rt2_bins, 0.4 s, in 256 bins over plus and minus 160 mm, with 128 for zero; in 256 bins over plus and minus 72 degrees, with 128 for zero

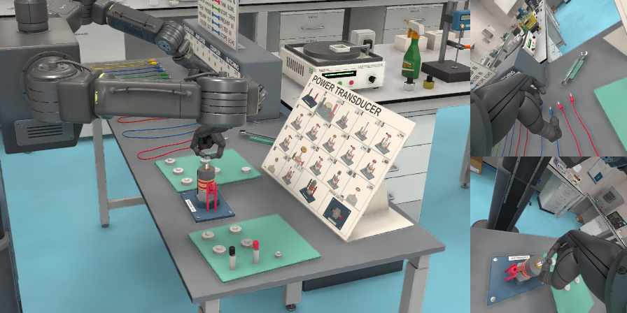R 424 -36 135, 0 -1 -100, -75 66 0, 6, tips 15 26 90, 15 50 92, 5 38 53, -8 34 48, -18 34 44. L 523 341 182, 0 -1 -100, -93 -36 1, 32, tips 12 -9 91, 13 -70 91, 6 -37 62, -8 -34 55, -18 -33 50. Base. Camera 9 -1325 753, 32 85 -41, 94 -35 2

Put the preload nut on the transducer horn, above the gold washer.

0 128 127 127 128 128 128 255 128 128 128 128 128 128 128 128 128 128 128 128 128 128 128 128 128 128 128 128 128 153 128 128 128 128 128 128 128 128 128 128 128 128 128 128 128 128 128 128
